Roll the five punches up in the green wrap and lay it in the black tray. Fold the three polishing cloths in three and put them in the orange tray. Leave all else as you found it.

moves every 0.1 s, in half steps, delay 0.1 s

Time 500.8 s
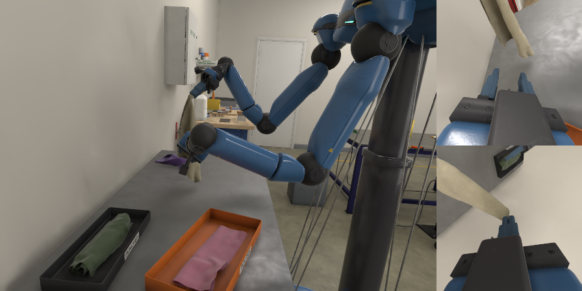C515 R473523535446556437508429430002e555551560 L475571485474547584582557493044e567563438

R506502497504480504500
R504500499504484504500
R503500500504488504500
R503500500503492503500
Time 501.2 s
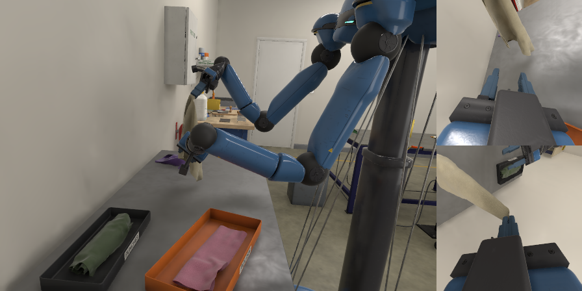C515 R474523535453557432520432429002e553549561 L475571485474547584582557493044e567563438

R503500500501494501500
hold
hold
hold
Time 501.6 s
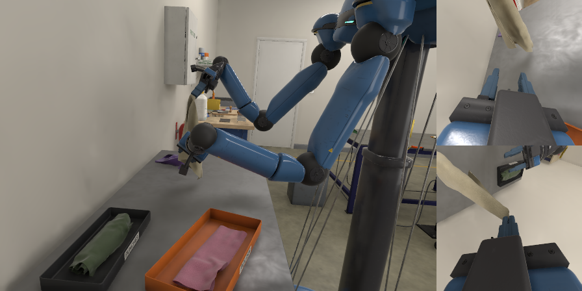C515 R474524535456557431523433430002e553549561 L475571485474547584582557493044e567563438

hold
hold
hold
hold
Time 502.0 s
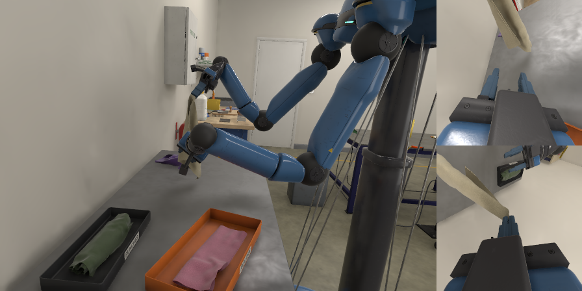C515 R474524535455557431523433430002e553549561 L475571485474547584582557493044e567563438

hold
hold
hold
hold
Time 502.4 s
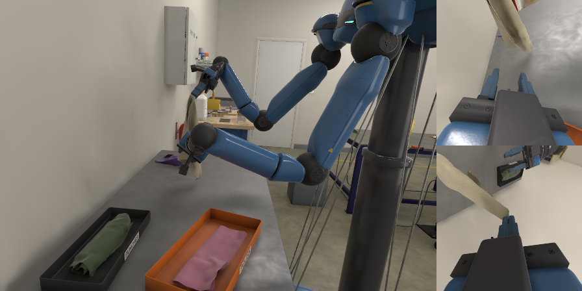C515 R474524535455557431523433430002e553549561 L475571485474547584582557493044e567563438

hold
hold
hold
hold
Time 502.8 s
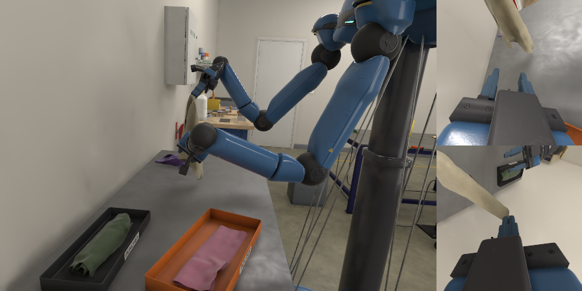C515 R474524535455557431523433430002e553549561 L475571485474547584582557493044e567563438

hold
hold
hold
hold
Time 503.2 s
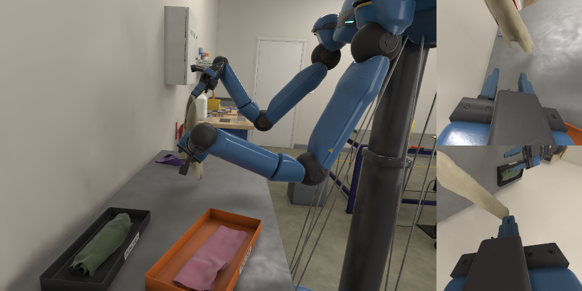C515 R474524535455557431523433430002e553549561 L475571485474547584582557493044e567563438

hold
hold
hold
hold
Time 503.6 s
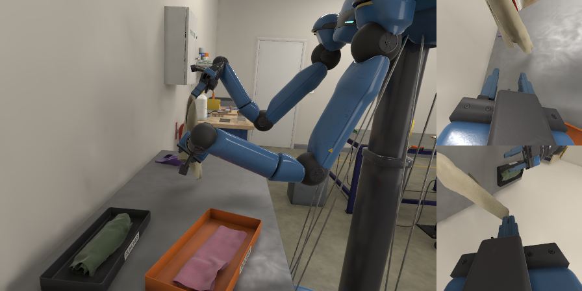C515 R474524535455557431523433430002e553549561 L475571485474547584582557493044e567563438

hold
hold
hold
hold
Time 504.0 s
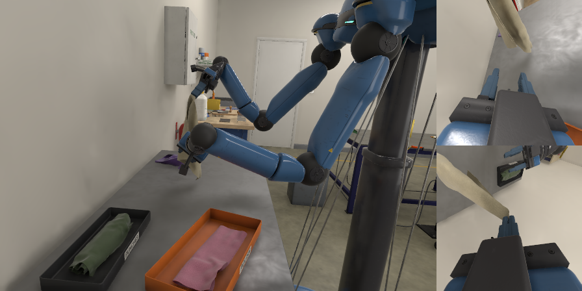C515 R474524535455557431523433430002e553549561 L475571485474547584582557493044e567563438

hold
hold
hold
hold
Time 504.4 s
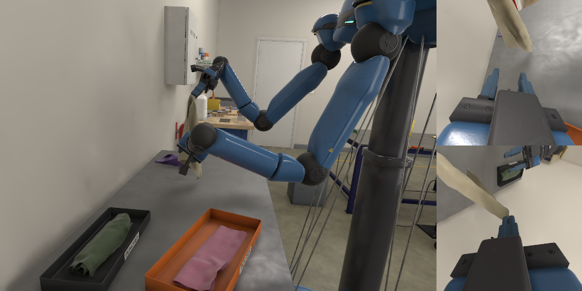C515 R474524535455557431523433430002e553549561 L475571485474547584582557493044e567563438

hold
hold
hold
hold
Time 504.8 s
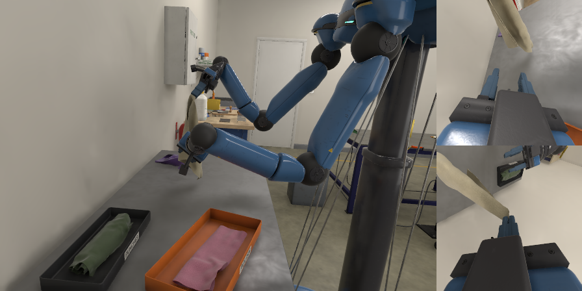C515 R474524535455557431523433430002e553549561 L475571485474547584582557493044e567563438

hold
hold
hold
hold
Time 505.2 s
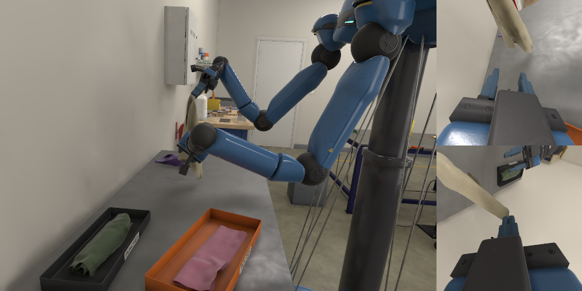C515 R474524535455557431523433430002e553549561 L475571485474547584582557493044e567563438

hold
hold
hold
hold
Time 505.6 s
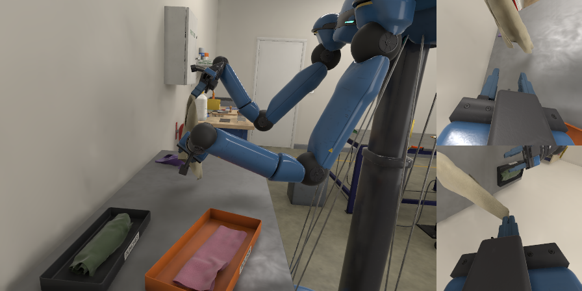C515 R474524535455557431523433430002e553549561 L475571485474547584582557493044e567563438

R500498500499500499500
R500498500499502496500
R500500500497506494500
R501500499494508492500
R501498499491510489500
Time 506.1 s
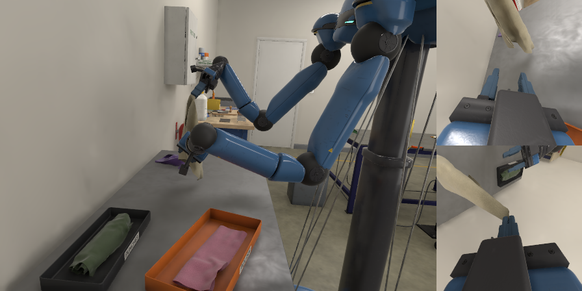C515 R474524535455557431518431430002e552549561 L475571485474547584582557493044e567563438

R500498500491510486500
R501498501490512485500
R501498501490516482500
R500498500488516480500
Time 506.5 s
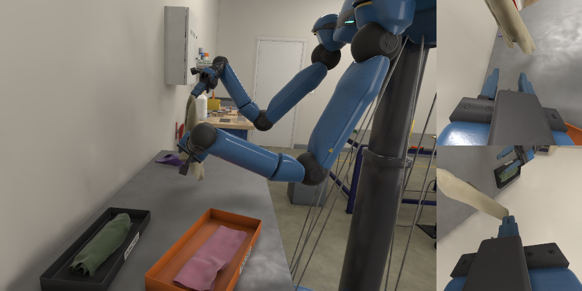C515 R474523535456557431504424435002e552549561 L475571485474547584582557493044e567563438

R500498500487516479500
R500498500485518478500
R500498500485520478500
R500498500485518478500
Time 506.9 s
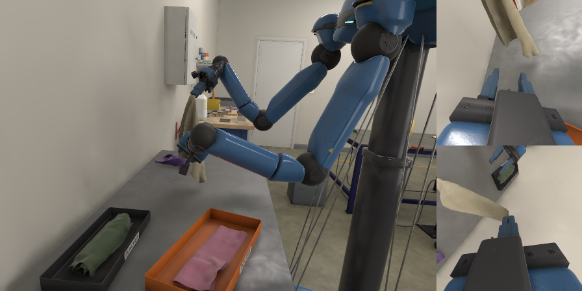C515 R474523535456557431480419445002e552548561 L475571485474547584582557493044e567563438

R501498499485518478500
R500498500487518479500
R500500500487518479500
R500498500488516480500
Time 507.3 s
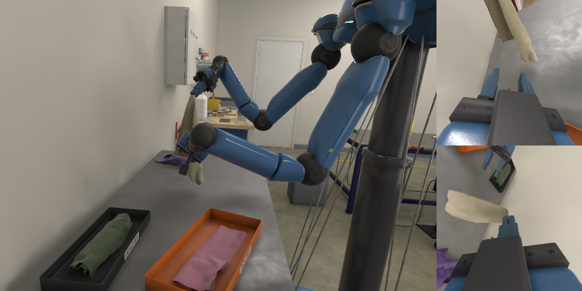C515 R474523535456557431462418456002e552548561 L475571485474547584582557493044e567563438

R500498500488516480500
R500498500488514483500
R501500499490512485500
R503500500493510487500
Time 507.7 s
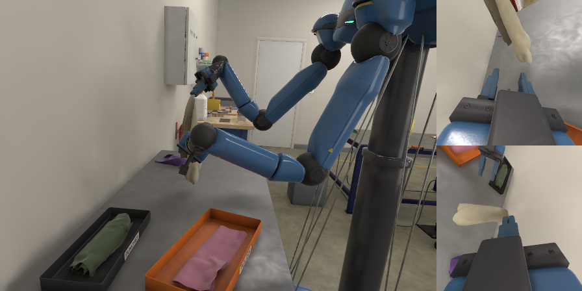C515 R474523535456557431447421469002e552548561 L475571485474547584582557493044e567563438

R501498501493508490500
R500498500496506493500
R500498500499504496500
R500498500499502499500
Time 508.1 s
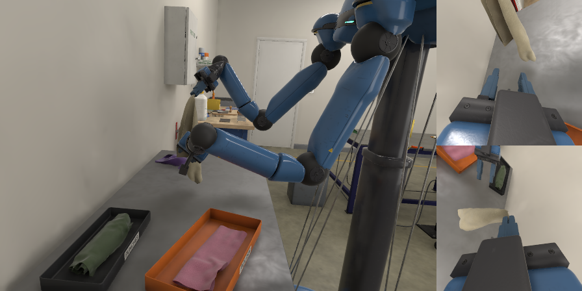C515 R474523535456558431440424475002e552548561 L475571485474547584582557493044e567563438

hold
hold
hold
hold
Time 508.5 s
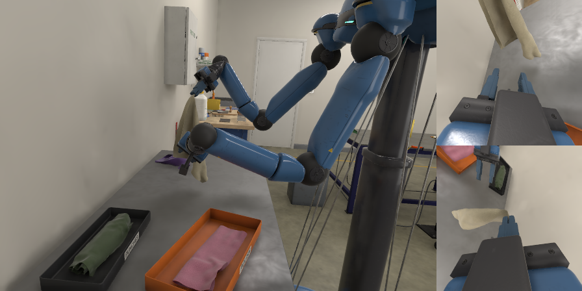C515 R474523535456557431440424476002e552548562 L475571485474547584582557493044e567563438

hold
hold
hold
hold
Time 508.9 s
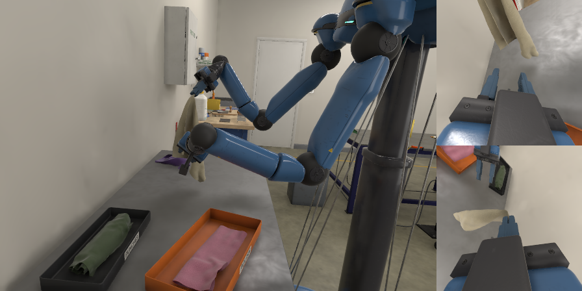C515 R474523535456557431440424476002e552548562 L475571485474547584582557493044e567563438

hold
hold
hold
hold
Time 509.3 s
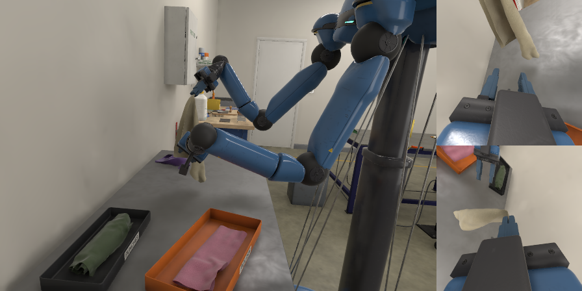C515 R474523535456557431440424476002e552548562 L475571485474547584582557493044e567563438

hold
hold
hold
hold
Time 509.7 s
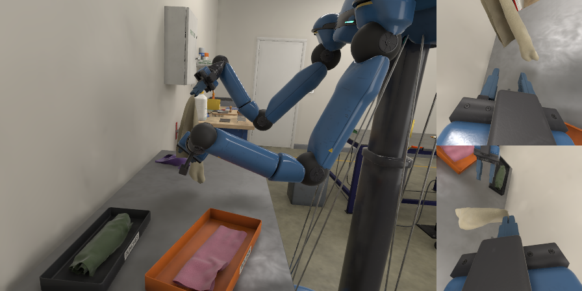C515 R474523535456557431440424476002e552548562 L475571485474547584582557493044e567563438

hold
hold
hold
hold
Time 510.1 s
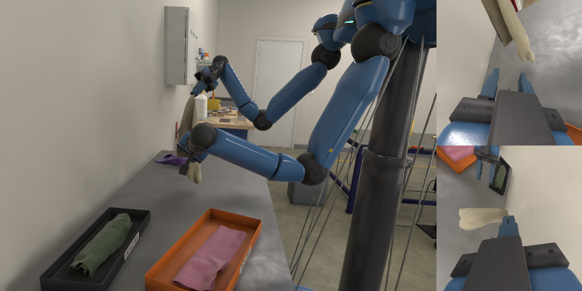C515 R474523535456557431440424476002e552548562 L475571485474547584582557493044e567563438

hold
hold
hold
hold
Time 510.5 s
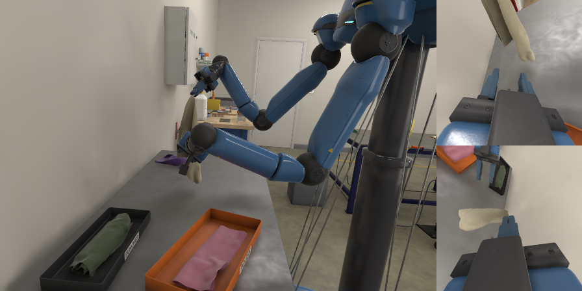C515 R474523535456557431440424476002e552548562 L475571485474547584582557493044e567563438

hold
hold
hold
hold
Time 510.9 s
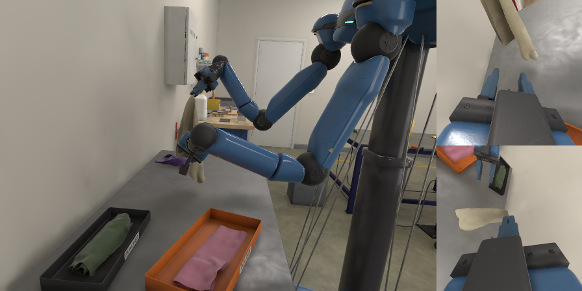C515 R474523535456557431440424476002e552548562 L475571485474547584582557493044e567563438

L501500501500500500478
L499500507503500497500
L496502516504500493500
L491502527510502487500
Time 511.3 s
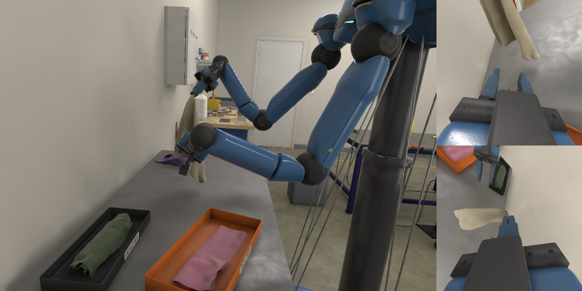C515 R474523535456557431440424476002e552548562 L474571486475546585583555494027e566563438

L488504538514502483500
R500500500 L484504548515502478500
L481504554518502476500
L481506560519502474500
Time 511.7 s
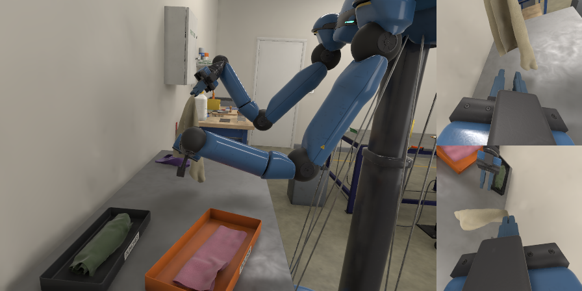C515 R474523535456557431440424476002e552548562 L471572495482541590590544498022e562561440

L480506561519502471500
L481504560519502471500
L480504556519502474500
L484504548517502477500
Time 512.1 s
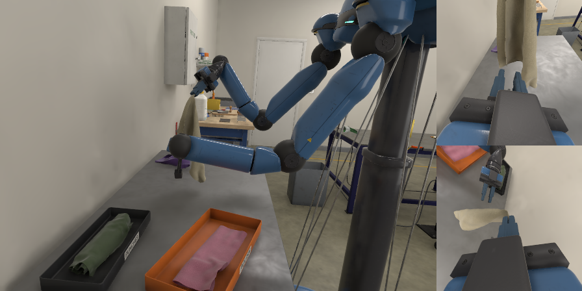C515 R474523535456557431440424476002e552548561 L466574510493528596598522501022e550555445

L485502541512500481500
L489502529510500487500
L493500519505500491500
L497500509
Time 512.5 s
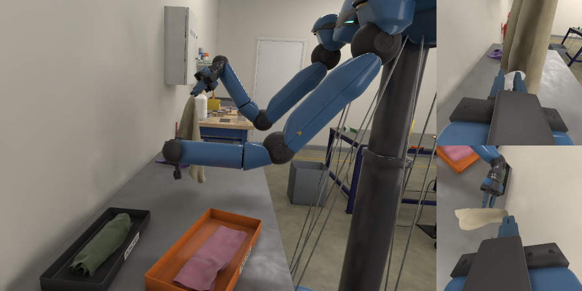C515 R474523535456557431440424476002e552548561 L464574517496521598599510502022e544551447

L500498503501500499500
hold
L501500499
hold
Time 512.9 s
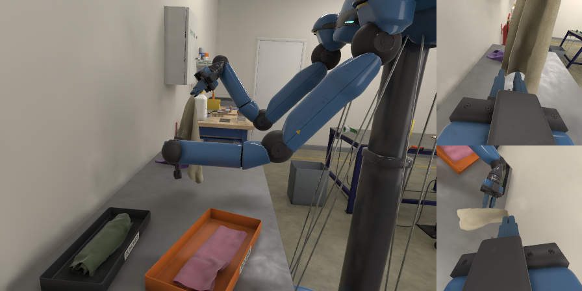C515 R474523535456557431440424476002e552548561 L464574517496521598600510502022e544551447

hold
L500500506500500500497
L499504516500500500497
L499508527
L499510535
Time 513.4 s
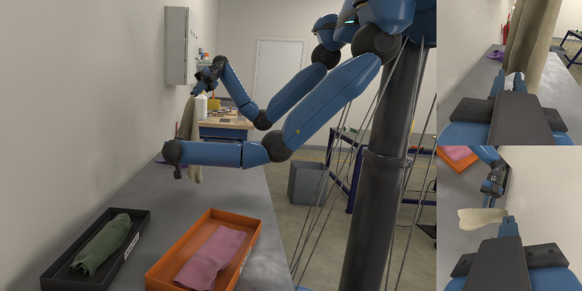C515 R474523535456557431440424476002e552548561 L464575518496521598600510502022e544550448

L498510537
L498510534499500501500
L499508530
L500504520
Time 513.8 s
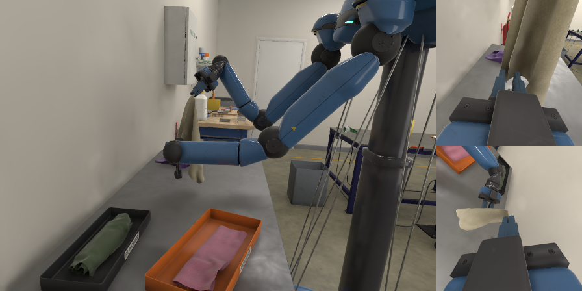C515 R474523535456557431440424476002e552548561 L463577526496521598599510502019e542548452

L500502508
hold
hold
L500498500500500500481
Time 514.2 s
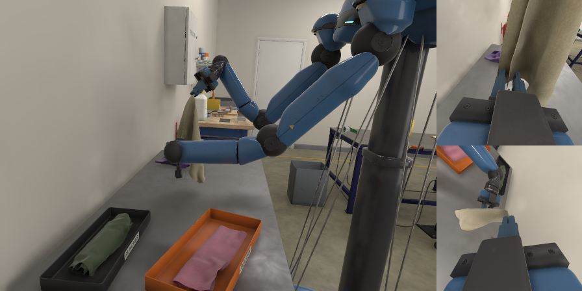C515 R474523535456557431440424476002e552548561 L463578529496521598599510502019e541547453

hold
hold
hold
hold
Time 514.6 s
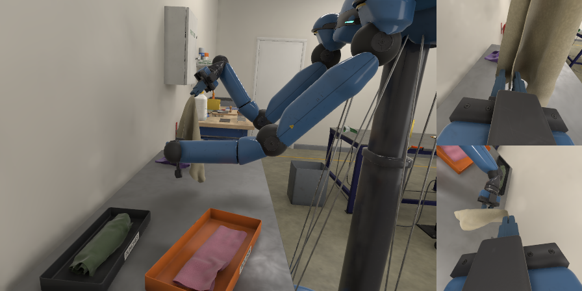C515 R474523535456557431440424476002e552548561 L463578529496521598599510502013e541547453

hold
hold
hold
hold
